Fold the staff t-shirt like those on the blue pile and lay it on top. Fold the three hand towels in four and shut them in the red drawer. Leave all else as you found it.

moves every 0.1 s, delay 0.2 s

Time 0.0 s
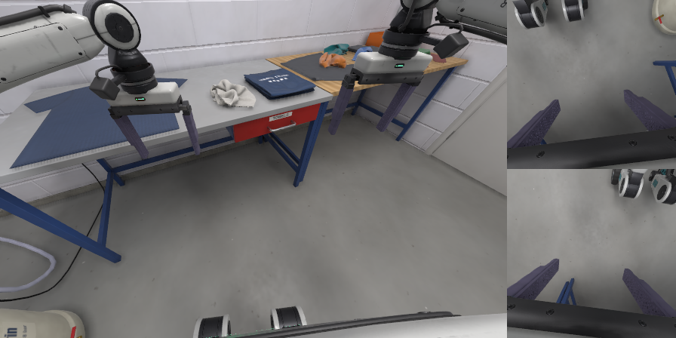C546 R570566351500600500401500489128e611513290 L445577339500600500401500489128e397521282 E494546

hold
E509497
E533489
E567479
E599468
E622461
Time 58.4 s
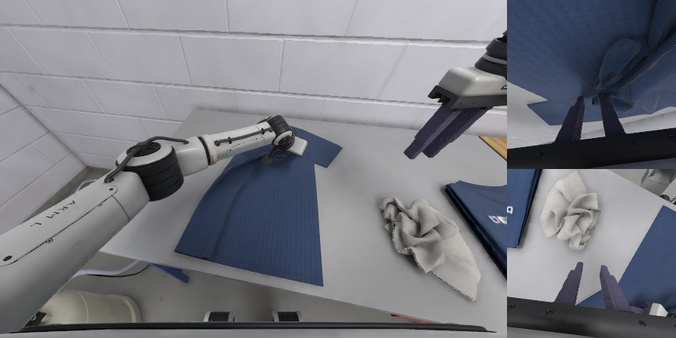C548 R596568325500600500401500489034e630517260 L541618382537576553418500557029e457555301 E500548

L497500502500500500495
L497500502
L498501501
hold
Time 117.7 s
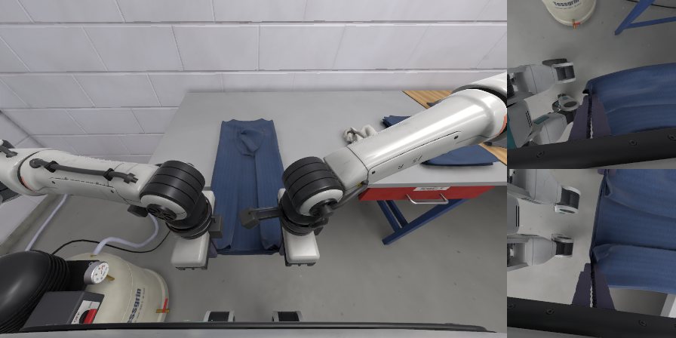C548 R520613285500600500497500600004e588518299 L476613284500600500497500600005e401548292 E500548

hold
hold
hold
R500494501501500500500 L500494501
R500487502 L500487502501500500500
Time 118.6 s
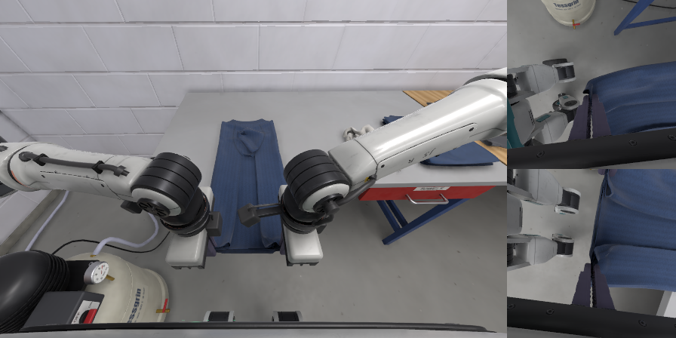C548 R520608286500600501497499600004e589515298 L476608284500600501497499600005e401545293 E500548

R499470512502500500500 L500470512502500500500
R500471513502500500500 L499471513502500500500
R500472514503500500500e503484491 L500473514502500500500
R500474515 L499474515502500501500
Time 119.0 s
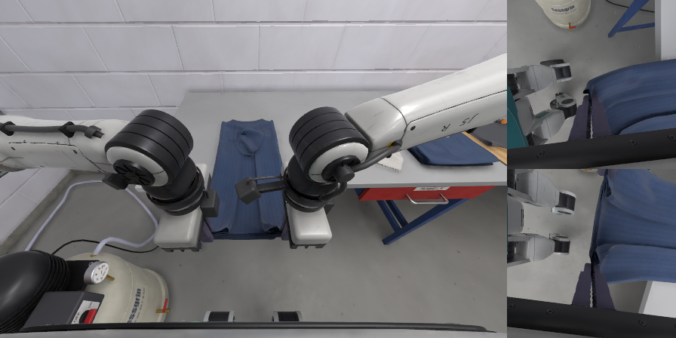C548 R520593291500600505497495600004e593507294 L476593289500600505497495600005e402535294 E500548

R499475517502500499500 L500475517502500501500e501481500
R499476519 L500476519502500500500e499477497
R499476521502500500500 L500477521502500500500e498476496
R500477523502500500500 L499477522502500500500e500482497
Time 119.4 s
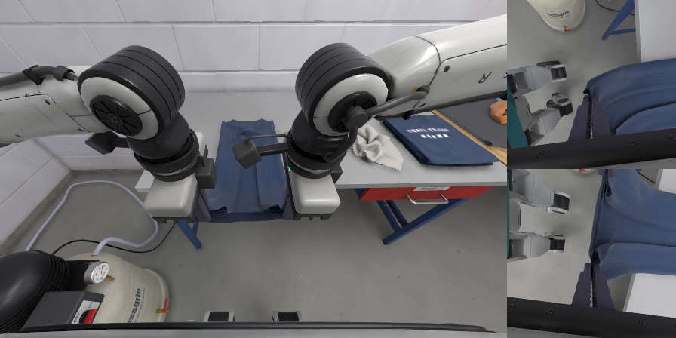C548 R519583297500600508497492600004e593503291 L476583295499600507497493600005e402530294 E500548

R500478525502500500500 L499478524502500500500e502488499
R499479526502500500500 L499479527503500500500e503485498
R499480528502500500500 L500480529e503481497
R499482529502500500500 L500481529502500500500e504484498
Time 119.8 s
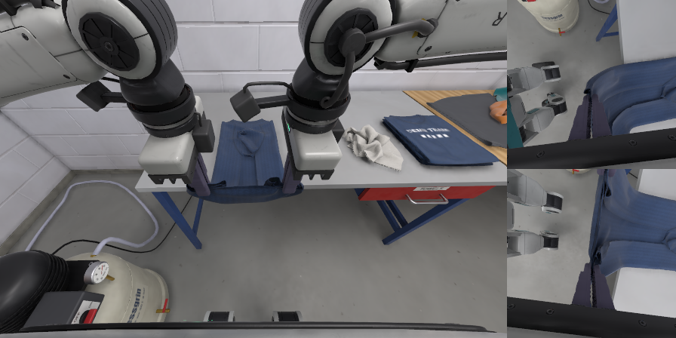C548 R519573307500600510497490599004e593501290 L475573305500600510497490599005e402522293 E500548

R500484527502500500500 L500484526502500500500
R500487523502500500500 L499487523502500500500
R500491518502500500500 L499490518502500500500
R499494513 L500494513
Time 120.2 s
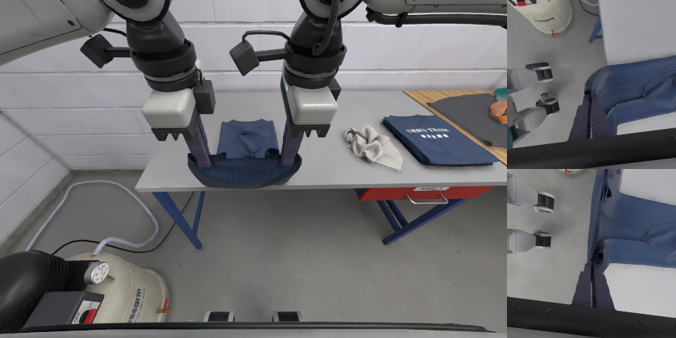C548 R519565319500599512497488599004e591499290 L475565317500599512497488599005e404516292 E500548

R499497507 L500497507
hold
hold
L500500500
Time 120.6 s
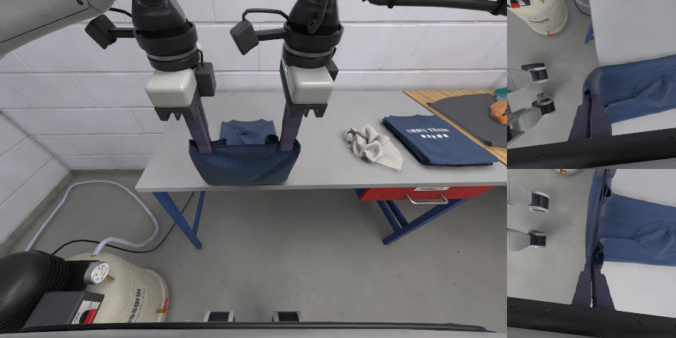C548 R518562325500599513497487599004e589499291 L475562323500599513497487599005e406515293 E500548

hold
hold
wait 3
B505500500
B515500500
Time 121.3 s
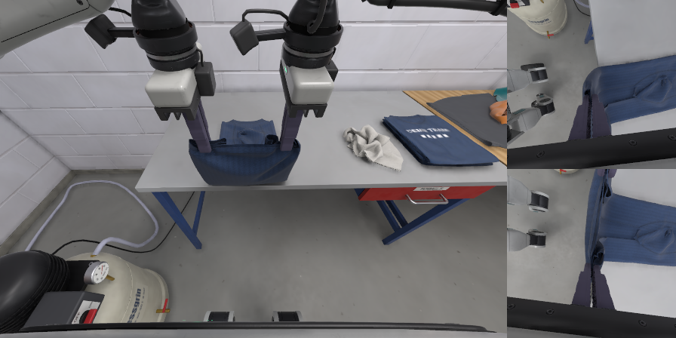C548 R518562325500599513497487599004e589499291 L475562323500599514497486599005e406515293 E500548

B527500501
B538500501
B548500501
B555500502
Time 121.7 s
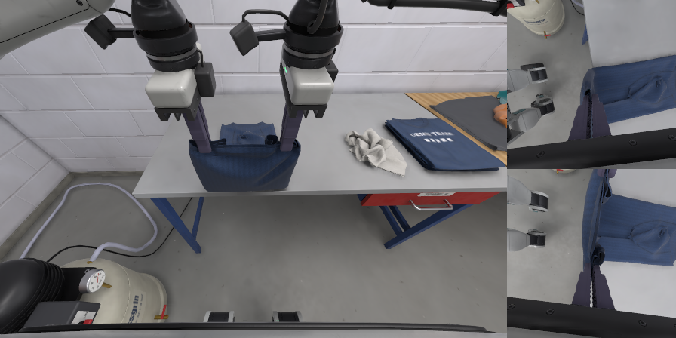C548 R518562325500599514497486599004e590499289 L475562323500599514497486599005e406515291 E500548

B560500502
B563500502
B564500502
B562500502
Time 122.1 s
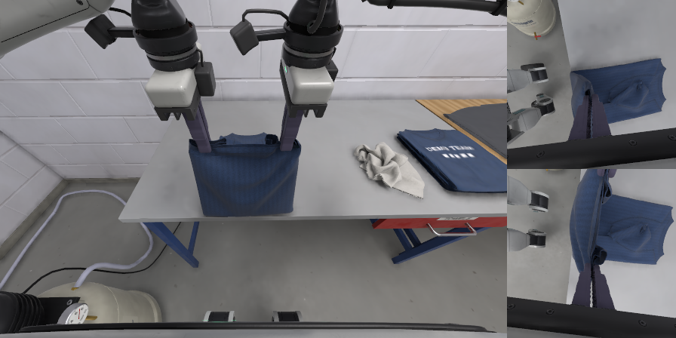C548 R518562325500599513497487599004e590499288 L475562323500599514497486599005e406515289 E500548

B558500502
B551500502
B543500501
B533500501
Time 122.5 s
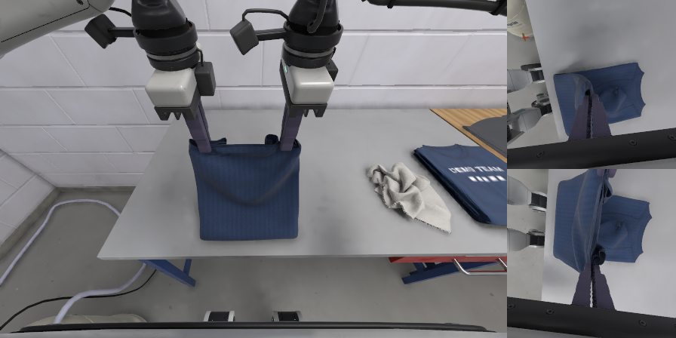C548 R518562325500599513497487599004e590499288 L475562323500599513497487599005e406515290 E500548

B521500501
B509500500
hold
hold
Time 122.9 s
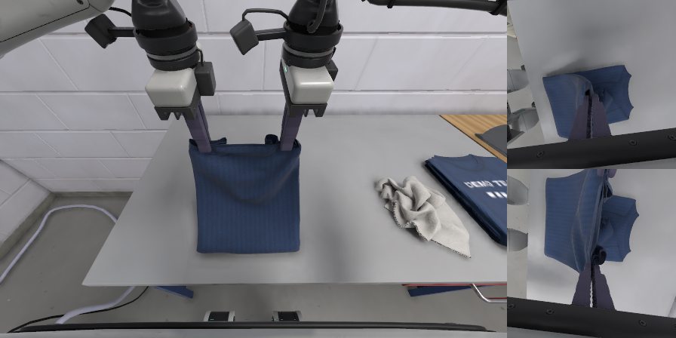C548 R518562325500599513497487599004e589499290 L475562323500599513497487599005e406515292 E500548

R500500500501500500500
hold
hold
hold
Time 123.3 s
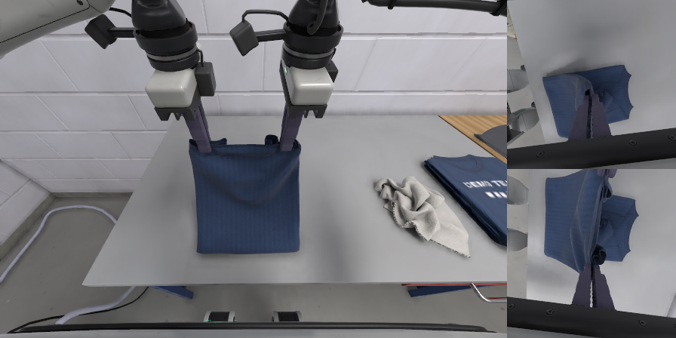C548 R518562325500599514497486599004e590499291 L475562323500599514497486599005e406515293 E500548

R500500500
hold
R500501501 L500501501
R500503504 L500503505
R500507509 L500507509
R499511514 L500511514
R499515518 L499514518
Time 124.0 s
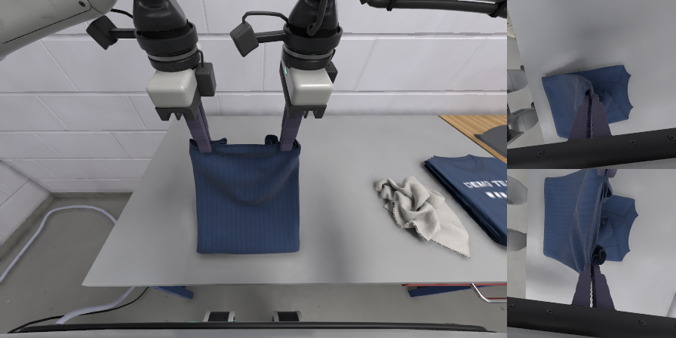C548 R518562325500599514497486599004e589500291 L475563324500599514497486599005e406515293 E500548

R499518521 L499518522501501500500
R499520522501501500500 L499521524
R499522523 L499521524
R500523522 L500522523
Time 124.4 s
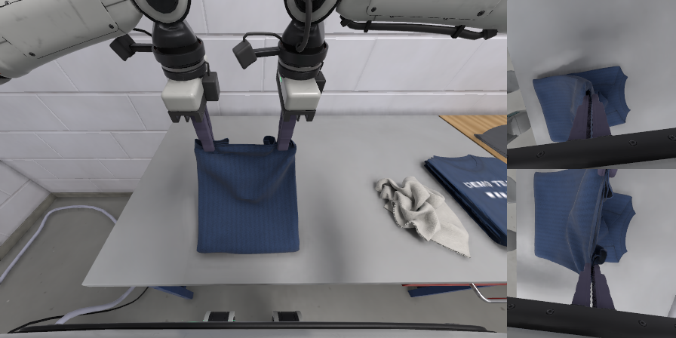C548 R518569333500599513497487599004e587504294 L474569332500599513498487599005e407519295 E500548

R500523521 L500523522
R500524520 L500523521
R499524520500500500500 L500524519500501500500
R499525519 L500525519e505509503
